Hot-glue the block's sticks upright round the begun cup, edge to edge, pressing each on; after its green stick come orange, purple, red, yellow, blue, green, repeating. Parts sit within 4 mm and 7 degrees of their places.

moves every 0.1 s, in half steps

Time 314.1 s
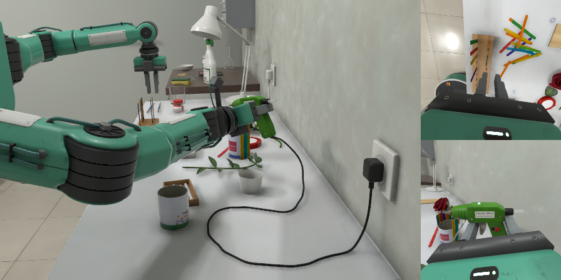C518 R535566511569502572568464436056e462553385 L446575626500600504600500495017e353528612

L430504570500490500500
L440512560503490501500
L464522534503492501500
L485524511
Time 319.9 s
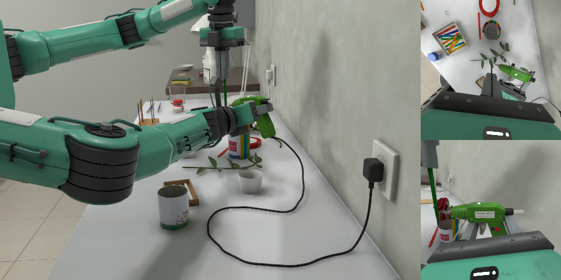C518 R535566511569502572568464436055e462553385 L510548523500600500583500445001e440516580

hold
hold
L505502493
L510504490499502498500
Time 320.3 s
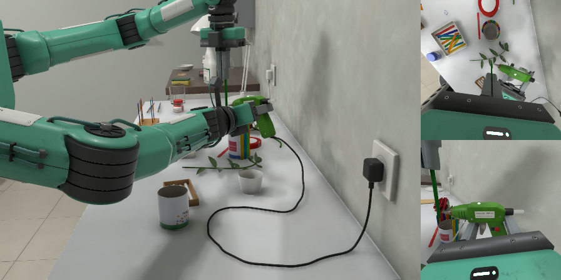C518 R535566511569502572568464436055e462553385 L511549522500600500583500444001e441516579

L508506491
L503508494500500500500
hold
hold
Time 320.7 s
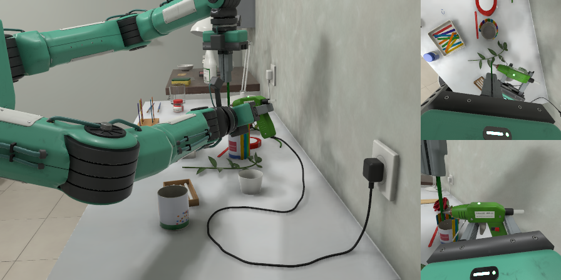C518 R535566510569502572568464436055e462553385 L512550521500600500583500444001e442517578

R497496499500500500491
hold
hold
hold
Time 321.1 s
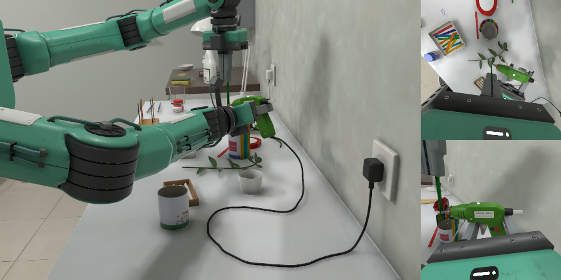C518 R535566510569503572568464436053e462553385 L512550521500600500583500444001e442517578

R496496498500500500503 L498500497
L498508497
L499518498
R497498499 L497526499
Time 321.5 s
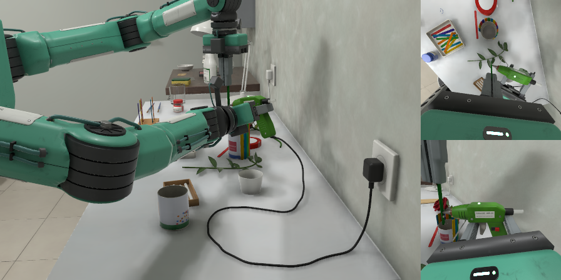C518 R535566510569503572568464436056e462553385 L512553521500600500583500444001e442518579

L497528499
L499524498
L498518497
L498508497
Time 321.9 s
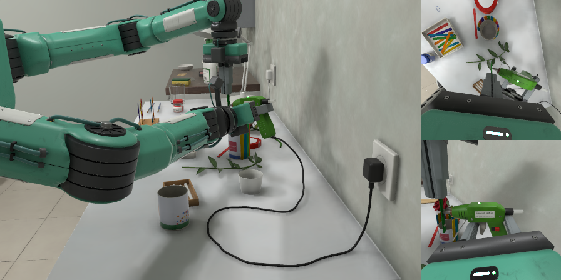C518 R535566511569503572568464436056e462553385 L512559521500600500583500444001e441521579

hold
hold
R497496499502500499490
hold
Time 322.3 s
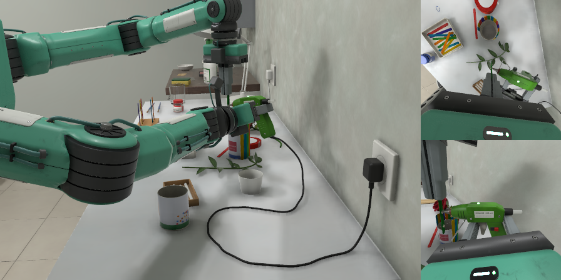C518 R535566510570502572568464436053e462553385 L512559521500600500583500444001e441521579

R496496500500500500500
hold
R496496500500500500503 L498500497
L498504497
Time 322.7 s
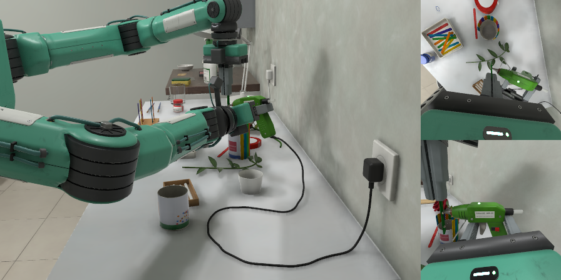C518 R535566511570503572567464436056e462553385 L512559521500600500583500444001e441521579

L491504505
L480502521499498498500
R498496497 L474500547497490499500e468500532
L479496579498480501500e458500540
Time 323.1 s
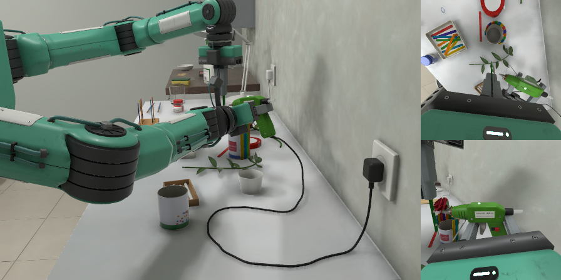C518 R535566511570503572568464436056e462553385 L509560529500600499586499448001e437522584

L485504594501472502500e456506539
L487528590501468502500e458514536
L491556565500468500500e469526527
L498580529500470500500e485532511
